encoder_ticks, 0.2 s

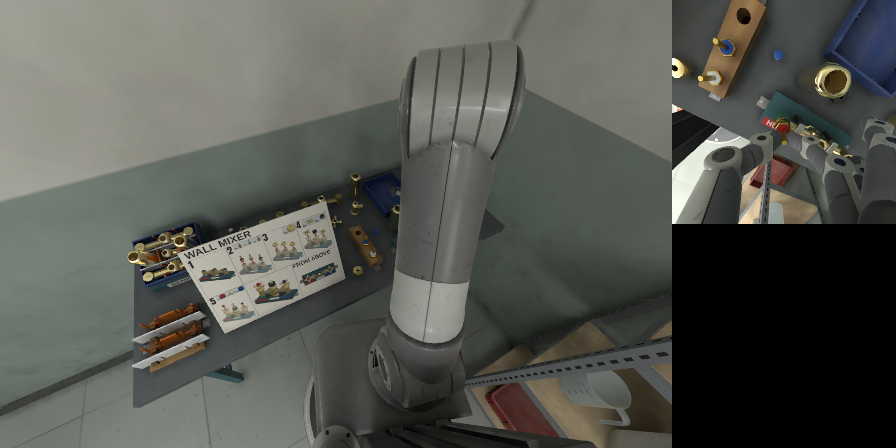R joints -6 22 -32 124 8 40 -6, 473 -176 126, 4 -4 -100, 73 -68 6, 2, tips 0 -14 176, 30 105 171, 0 12 178, -30 105 171. Torso joints 808. Camera 14 147 818, 59 -8 -80, -13 -99 0
1983,2304,1689,3457,2137,2507,1982,2,0,-14,176,30,105,171,0,12,178,-30,105,171,808

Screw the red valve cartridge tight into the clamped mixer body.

1982,2302,1688,3457,2134,2509,1983,0,0,4,167,30,99,175,0,-17,163,-30,99,175,808
